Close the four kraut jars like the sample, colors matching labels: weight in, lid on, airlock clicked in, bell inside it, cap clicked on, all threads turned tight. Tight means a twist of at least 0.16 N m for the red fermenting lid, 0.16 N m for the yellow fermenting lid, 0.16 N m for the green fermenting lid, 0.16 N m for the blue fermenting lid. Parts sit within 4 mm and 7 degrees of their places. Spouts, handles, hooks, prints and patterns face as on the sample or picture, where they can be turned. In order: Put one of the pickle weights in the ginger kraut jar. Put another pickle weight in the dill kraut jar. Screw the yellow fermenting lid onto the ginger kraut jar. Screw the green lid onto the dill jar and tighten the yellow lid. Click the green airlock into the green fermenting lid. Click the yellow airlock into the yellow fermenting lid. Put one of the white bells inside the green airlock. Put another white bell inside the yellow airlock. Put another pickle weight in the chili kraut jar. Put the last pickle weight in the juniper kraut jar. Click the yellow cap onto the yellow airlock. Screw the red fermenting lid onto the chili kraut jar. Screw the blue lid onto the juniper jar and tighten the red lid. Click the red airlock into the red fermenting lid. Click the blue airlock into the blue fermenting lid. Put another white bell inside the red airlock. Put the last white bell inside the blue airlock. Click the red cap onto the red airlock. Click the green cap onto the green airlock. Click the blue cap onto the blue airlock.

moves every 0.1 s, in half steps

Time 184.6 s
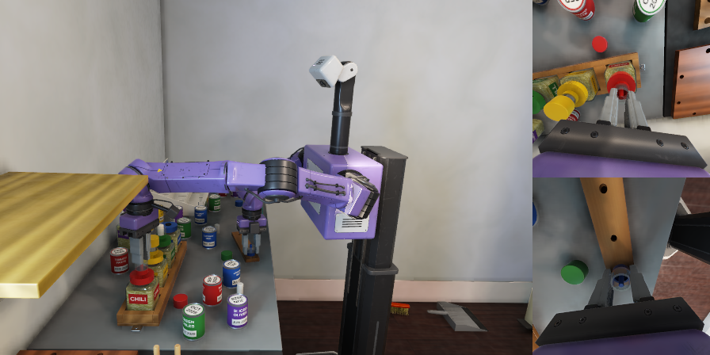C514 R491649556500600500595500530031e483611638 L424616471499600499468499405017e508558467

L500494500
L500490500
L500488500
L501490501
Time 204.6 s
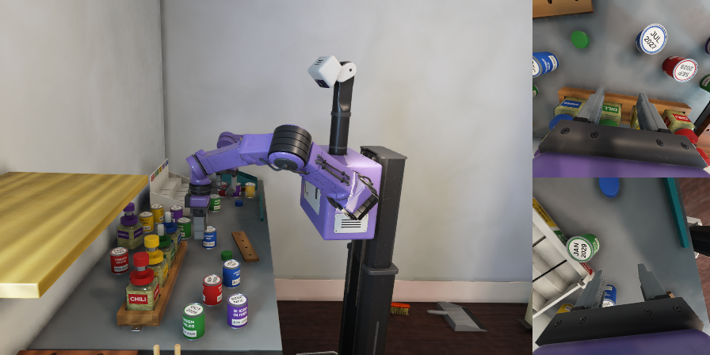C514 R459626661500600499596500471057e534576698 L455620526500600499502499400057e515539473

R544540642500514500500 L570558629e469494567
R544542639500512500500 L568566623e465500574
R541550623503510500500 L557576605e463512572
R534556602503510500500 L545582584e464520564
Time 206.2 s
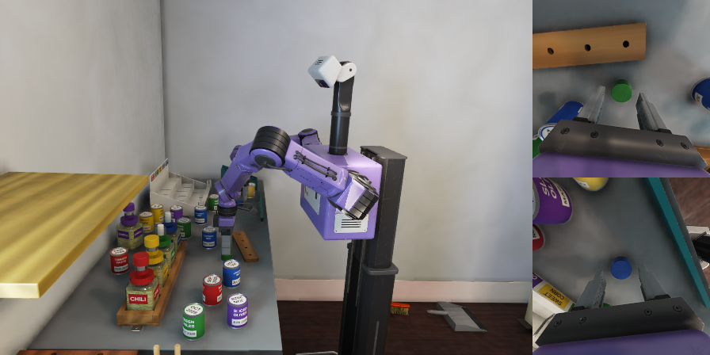C514 R470647694500600500592500461057e551570699 L470647553500600500502500400057e504543493

R501548501 L500548497
R500536500 L500538497
R501520499 L501522499500500500500
hold
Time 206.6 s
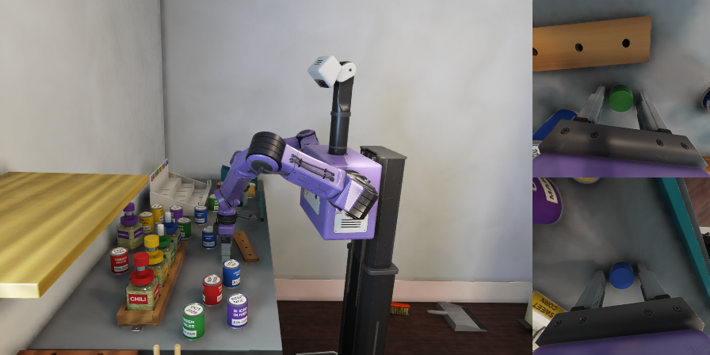C514 R470653694500600500592500461057e549571699 L470653553500600500502500400057e501547494

L500502500
R500500500500500500471 L500500500500500500472
hold
L500500500
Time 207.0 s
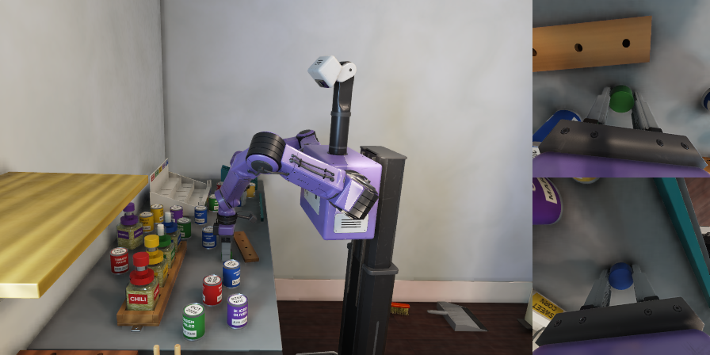C514 R470653694500600500592500461039e549571699 L470654553500600500502500400039e501547494

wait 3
R500488500 L500484500
R499472496 L499466499
R495452483 L496436498
R488436467 L492412494e526464476
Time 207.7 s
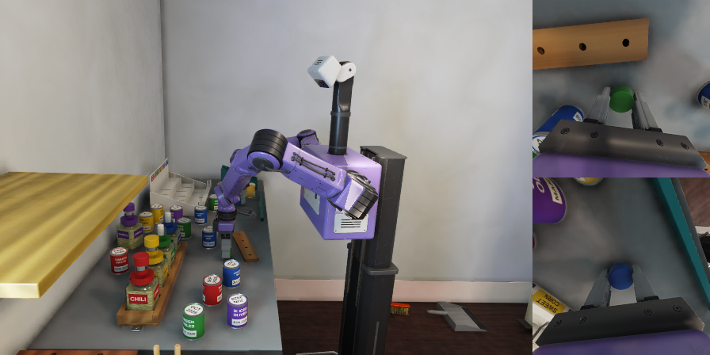C514 R469649693500600500592500461039e550571699 L470649553500600500502500400039e503544493

R481426444 L476392486e530464467
R473422427 L463384477e530468467
R468422415 L442388467e525476471
R466424411 L429396459e518486478
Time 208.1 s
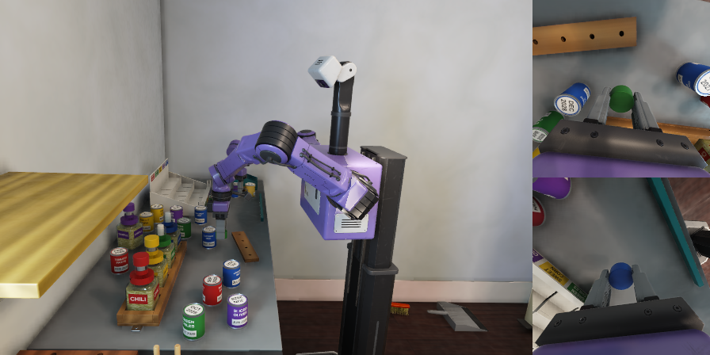C514 R465637682500600500592500461039e547572699 L465630550500600500502500400039e508539488

R465424410 L415408453e508496485
R467426408500500500500 L409418448e499506493
R467426408 L400428445e490514501
R467426408 L396436441e483520511
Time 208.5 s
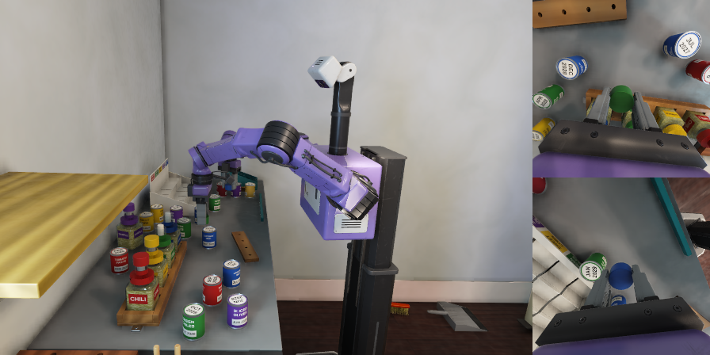C514 R460624667500600500592500461039e537575699 L449615542501600500502500400039e508539486

R465426410 L393440441e477526519
R465426410 L395444439
R468430415 L396456441
R472436420 L404472447
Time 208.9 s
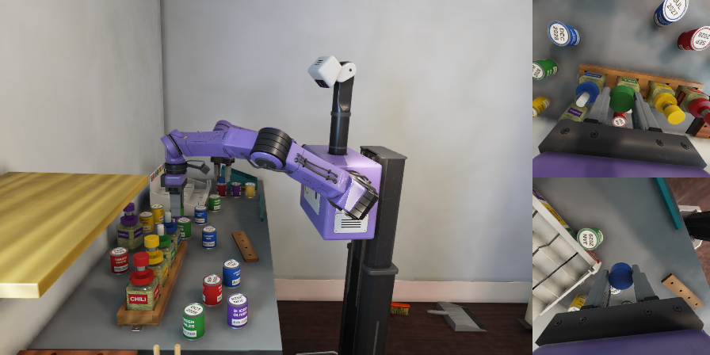C514 R454611652500600500592500461039e522580695 L431605532501600500502500400039e504544490

R478448438e437492471 L429498459e477532537
R485464454 L454518474e478538523
R492478477 L478520488
hold
